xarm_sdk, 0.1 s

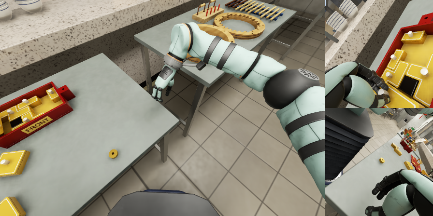R 509 16 92, 0 0 -100, -71 71 0, 22, tips 13 22 104, 20 57 105, 5 57 105. L 384 606 99, 0 1 -100, -91 -41 0, 6, tips 13 -29 104, 21 -46 105, 5 -49 105. Base. Camera 202 6 472, 56 3 -83, 4 -100 -1
right.set_servo_cartesian([509.3, 15.7, 92.0, 179.9, 0.0, -135.1])
right.set_gripper_position(234)
right.move_thumb(12.7, 22.1, 104.2)
right.move_index(19.8, 56.8, 105.4)
right.move_middle(5.3, 56.9, 105.3)
left.set_servo_cartesian([383.6, 606.0, 98.6, -179.8, 0.2, -66.0])
left.set_gripper_position(65)
left.move_thumb(12.6, -29.0, 104.3)
left.move_index(20.7, -46.4, 105.5)
left.move_middle(5.1, -49.3, 105.3)
base.move(0.0, 0.0, 0.0)

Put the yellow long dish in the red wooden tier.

right.set_servo_cartesian([509.1, 15.5, 92.2, 179.9, 0.0, -135.1])
right.set_gripper_position(236)
right.move_thumb(12.8, 21.9, 104.2)
right.move_index(19.8, 56.9, 105.4)
right.move_middle(5.2, 57.0, 105.3)
left.set_servo_cartesian([384.7, 606.2, 98.6, -179.1, 1.0, -66.0])
left.set_gripper_position(0)
left.move_thumb(13.4, -35.3, 102.8)
left.move_index(19.9, -43.3, 104.5)
left.move_middle(5.0, -45.5, 103.6)
base.move(0.2, -0.2, 0.0)
